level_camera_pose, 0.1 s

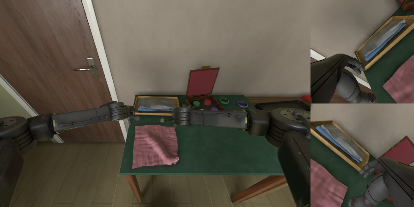R 108 503 427, 1 99 10, 10 -11 99, 55, tips 13 6 105, 20 73 105, 5 73 106, -9 34 55, -18 33 50. L -132 504 449, 1 99 11, -6 11 -99, 54, tips 13 -6 104, 20 -73 106, 5 -73 106, -8 -34 55, -18 -33 50. Base. Head 0 41. Camera 605, 0 66 75, 100 0 0
R527626357501599510510489599055t500500500i500500500m500500500r500500500l500500500 L467626362501599511494511401054t500500500i500500500m500500500r500500500l500500500 B500500500 E500500

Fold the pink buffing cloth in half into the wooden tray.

R526633347500600505509495599056t500499500i500501500m500501500 L472633350500600505499505400055t500501500i500499500m500499500l499500499
